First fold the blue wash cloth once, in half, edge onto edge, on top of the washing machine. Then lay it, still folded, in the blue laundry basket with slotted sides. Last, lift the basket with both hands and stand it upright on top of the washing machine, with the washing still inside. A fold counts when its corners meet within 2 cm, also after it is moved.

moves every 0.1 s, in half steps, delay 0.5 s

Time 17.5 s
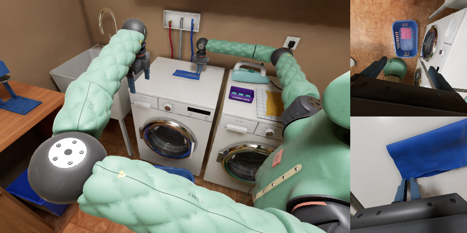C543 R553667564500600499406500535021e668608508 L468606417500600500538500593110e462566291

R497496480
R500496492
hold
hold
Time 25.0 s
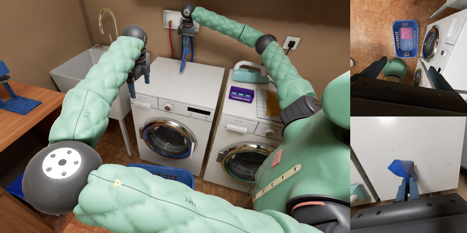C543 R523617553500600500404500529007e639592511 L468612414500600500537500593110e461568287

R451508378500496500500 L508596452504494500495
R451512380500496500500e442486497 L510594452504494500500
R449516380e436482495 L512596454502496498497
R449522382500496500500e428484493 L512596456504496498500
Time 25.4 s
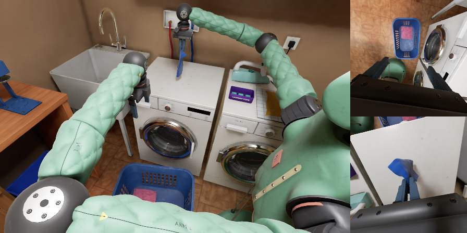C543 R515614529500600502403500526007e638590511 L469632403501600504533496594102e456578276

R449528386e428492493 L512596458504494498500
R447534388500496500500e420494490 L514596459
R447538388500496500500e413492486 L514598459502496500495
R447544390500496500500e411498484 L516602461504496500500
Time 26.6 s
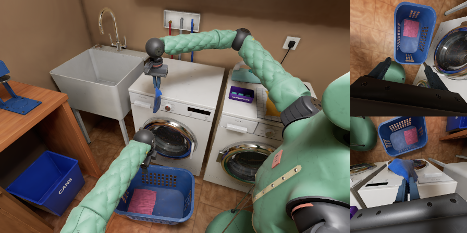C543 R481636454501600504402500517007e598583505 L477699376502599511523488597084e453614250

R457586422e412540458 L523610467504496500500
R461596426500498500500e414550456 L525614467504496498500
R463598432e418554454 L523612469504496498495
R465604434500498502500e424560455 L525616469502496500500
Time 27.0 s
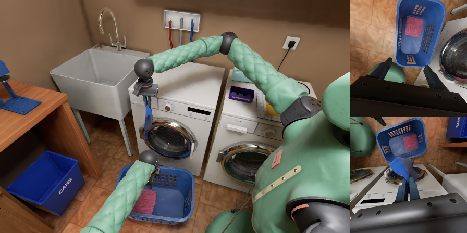C543 R470652434500600504401500515007e579587499 L481723369503599513519486597079e455627244

R468606445e432560455 L527614471502496500500
R476608453500498500500 L527612471502496500500
R480606459 L525606473504496500497
R483596467500498502500e458562464 L523594479504496498500e524556503
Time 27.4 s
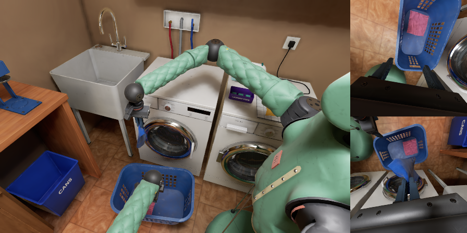C543 R460673417501600505401501513007e561594491 L486749362503599516516483597074e458642240

R489574477e465546468 L519574483
R495548488 L513546489
R500532494 L510528492500498500500
R500510498 L502510498
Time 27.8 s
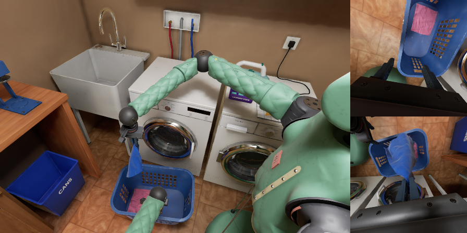C543 R453697405501600505401501512007e547605482 L491774355503598518513482597071e463658238

R502502498
hold
hold
hold
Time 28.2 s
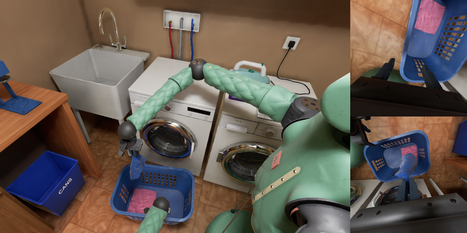C543 R451713401501600505401500511007e541615477 L495789352504598519511480597071e468668237

hold
R502496502 L502498502
R502496504 L502498504
hold
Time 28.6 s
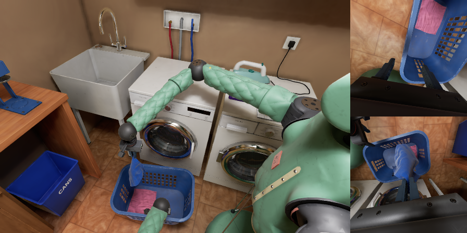C543 R451714401501600505401500511007e541616476 L495790352504598519511480597071e468669237

R502498500
hold
hold
hold
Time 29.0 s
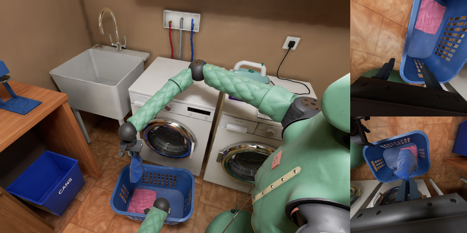C543 R451714401501600505401500511007e541616476 L495790352504598519511480597071e468669237

hold
hold
hold
hold
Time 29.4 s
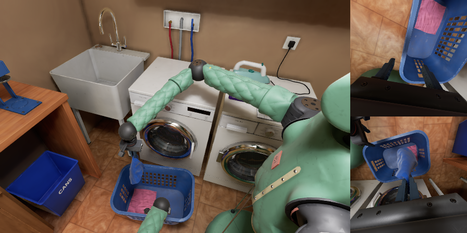C543 R451714401501600505401500511007e541616476 L495790352504598519511480597071e468669238

hold
hold
hold
hold
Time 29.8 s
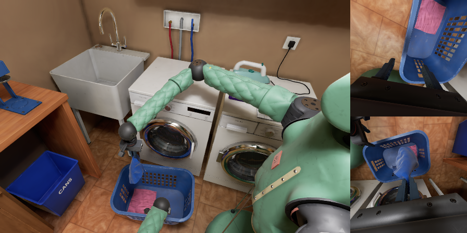C543 R451714401501600505401500511007e541616476 L495790352504598519511480597071e468669238

hold
hold
hold
hold
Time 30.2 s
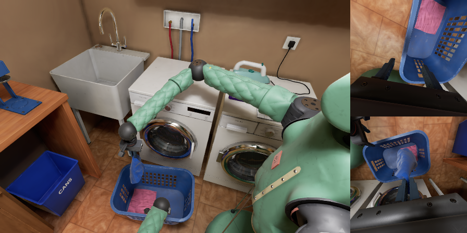C543 R451714401501600505401500511007e541616476 L495790352504598519511480597071e468669238

hold
hold
hold
hold
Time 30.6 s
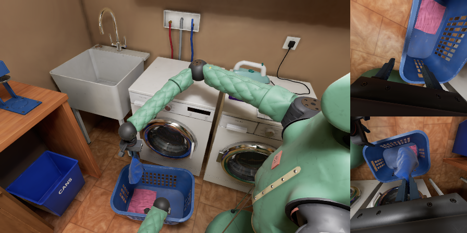C543 R451714401501600505401500511007e541616476 L495790352504598519511480597071e468669238

hold
hold
hold
hold
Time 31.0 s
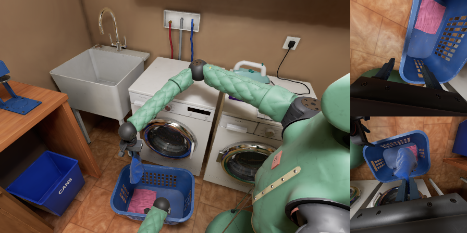C543 R451714401501600505401500511007e541616476 L495790352504598519511480597071e468669238

hold
hold
hold
hold
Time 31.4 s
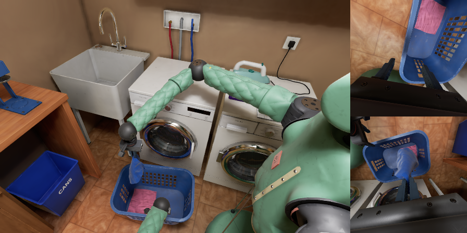C543 R451714401501600505401500511007e541616476 L495790352504598519511480597071e468669238

hold
hold
hold
hold
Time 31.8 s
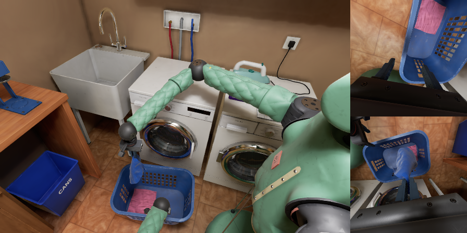C543 R451714401501600505401500511007e541616476 L495790352504598519511480597071e468669238

hold
hold
hold
hold
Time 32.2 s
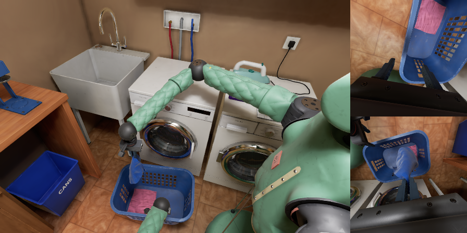C543 R451714401501600505401500511007e541616476 L495790352504598519511480597071e468669238

hold
hold
hold
R502494500
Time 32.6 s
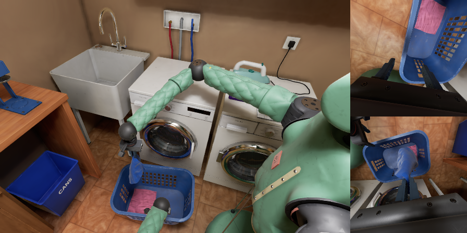C543 R451714401501600505401500511007e541616476 L495790352504598519511480597071e468669238

R502484502500504500500
R504472502500506500500
R506456504500510500500
R506440506500516502500
R510416508500524502500e511466513
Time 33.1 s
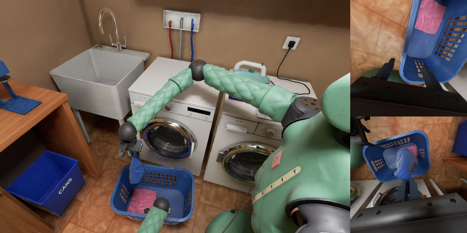C543 R451714401501600505401500511007e541616476 L495790352504598519511480597071e468669238

R515400513498528500500e517456515
R517388519498532502500e525448519
R523382523498538502500e533452523
R527376527498540502500e537450524
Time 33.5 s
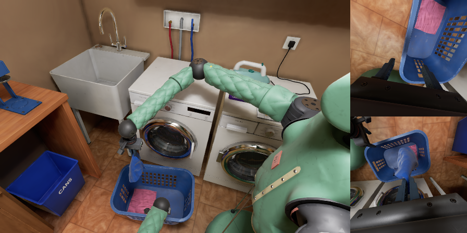C543 R451709402501600505401500516007e542614478 L495790352504598519511480597071e468669238

R531378531498542500500e539452524
R534382536498542500500e543454524 L502498500
R538388542498542500500e547458524
R544388548500546500500e555458526
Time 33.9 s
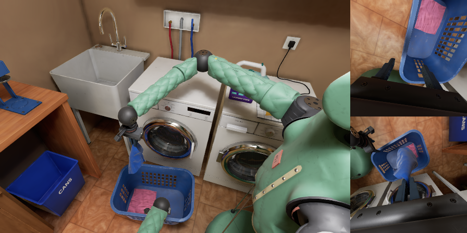C543 R454689405500600504407499536007e548603482 L495790352504598519511480597071e468669238

R548394552500546500500e559462527
R554400556498546500500e563468527
R557404561498548500500e571472529
R561414565500548500500e573476527
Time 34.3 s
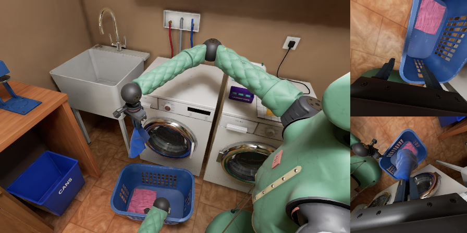C543 R460663411500600502422499563007e558591489 L495790352504598519511480597071e468669238

R565420571500548500500e577478525
R569426577500548500500
R571434577500548498500
R574442581500548498500
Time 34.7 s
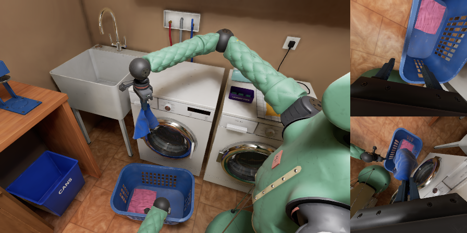C543 R470640423500600501449499586007e574581496 L495790352504598519511480597071e468669238

R574452583500544500500e589506522
R576458585500544500500e589508518
R578464588500544498500e585516516
R580472590500542498500e585524514
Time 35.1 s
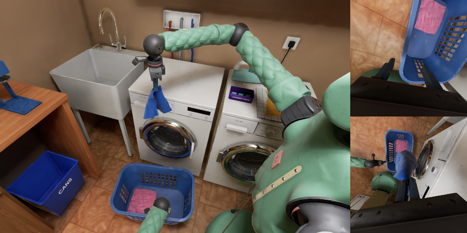C543 R484623439499600500483499599007e594576502 L495790352504598519511480597071e468669238

R580478592500542500500e586530512
R580484592500540500500e582534508
R582488594502538498500e580536506
R576494585502536498500e570538503
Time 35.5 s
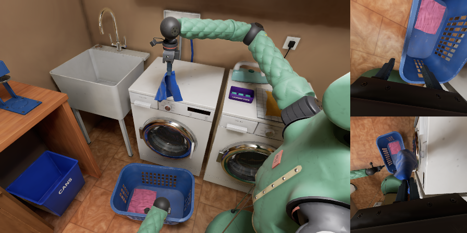C543 R501612458499600500519500598007e616577507 L495790352504598519511480597071e468669238

R569498579500532500500e564530499
R555502565500524500500e546526498
R544500550502520498495
R531500533502514498500
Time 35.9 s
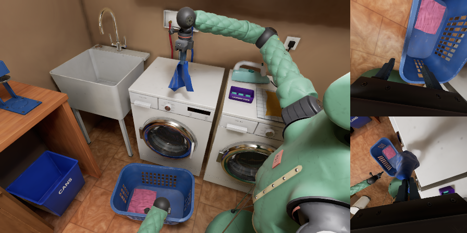C543 R520608481500600499552501586006e642586510 L495790352504598519511480597071e468669238

R519500519502508500500
R510498508
R504496500500500500500
hold
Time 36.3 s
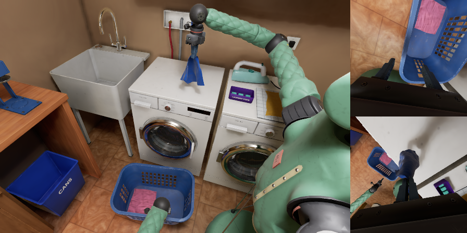C543 R533608497499600499568501573005e653591510 L495790352504598519511480597071e468669238

hold
hold
hold
hold
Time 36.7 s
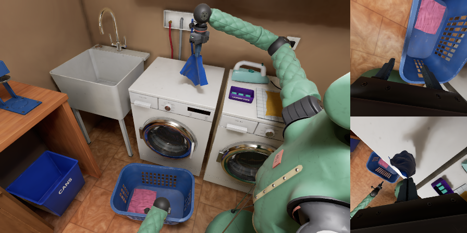C543 R538608502500600500573500568002e657594510 L495790352504598519511480597071e468669238

hold
R500496494 L500498496
hold
hold
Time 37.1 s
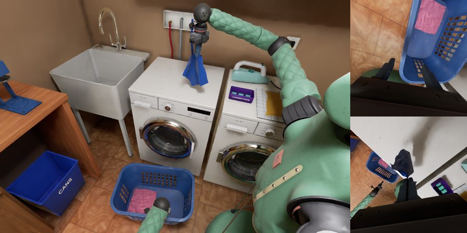C543 R538608502500600500573500568002e657594510 L495790352504598519511480597071e468669238

R500496496
hold
hold
hold
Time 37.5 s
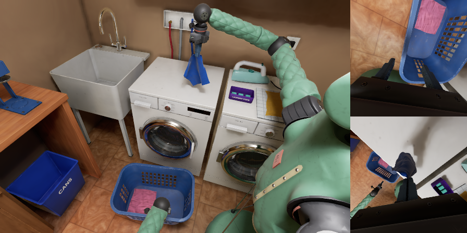C543 R538608502500600500573500568002e657594510 L495790352504598519511480597071e468669238

hold
hold
hold
hold
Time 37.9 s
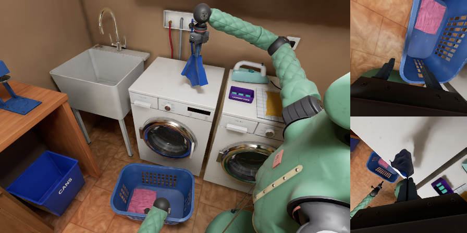C543 R537608502500600500573500568002e657594510 L495790352504598519511480597071e468669238

hold
hold
hold
hold
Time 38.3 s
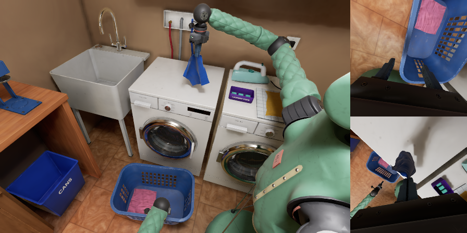C543 R537608502500600500573500568002e657594510 L495790352504598519511480597071e468669238

hold
hold
hold
hold
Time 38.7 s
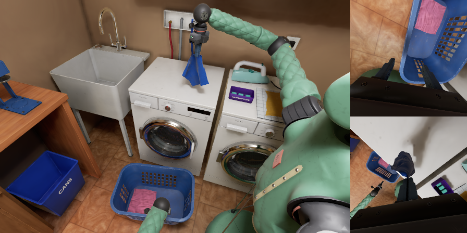C543 R537608502500600500573500568002e657594510 L495790352504598519511480597071e468669238

hold
hold
hold
hold
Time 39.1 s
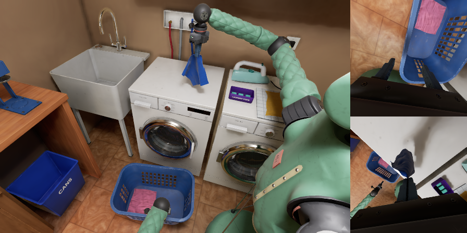C543 R537608502500600500573500568002e657594510 L495790352504598519511480597071e468669238

hold
hold
hold
hold
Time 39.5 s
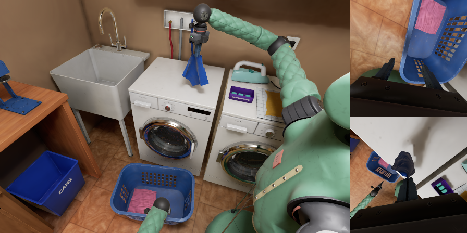C543 R537608502500600500573500568002e657594510 L495790352504598519511480597071e468669238

hold
hold
hold
hold
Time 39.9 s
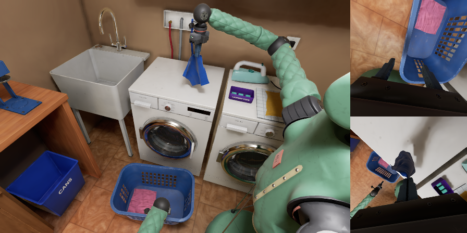C543 R537608502500600500573500568002e657594510 L495790352504598519511480597071e468669238

hold
hold
hold
hold
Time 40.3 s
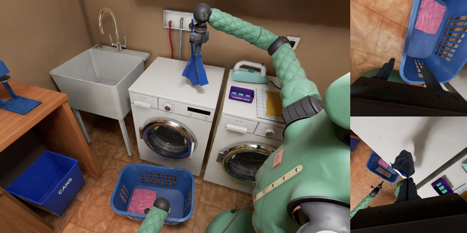C543 R537608502500600500573500568002e657594510 L495790352504598519511480597071e468669238

hold
hold
hold
hold
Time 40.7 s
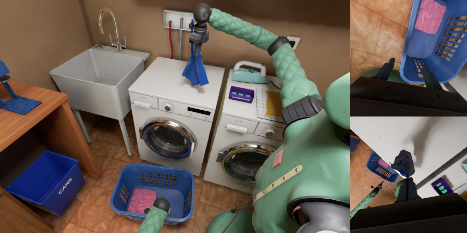C543 R537608502500600500573500568002e657594510 L495790352504598519511480597071e468669238

hold
hold
hold
hold
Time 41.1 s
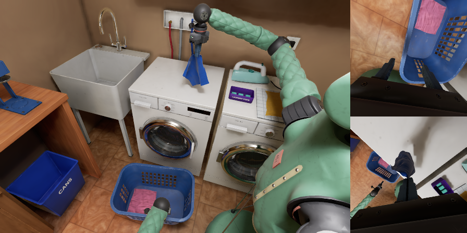C543 R537608502500600500573500568002e657594510 L495790352504598519511480597071e468669238

hold
hold
hold
hold
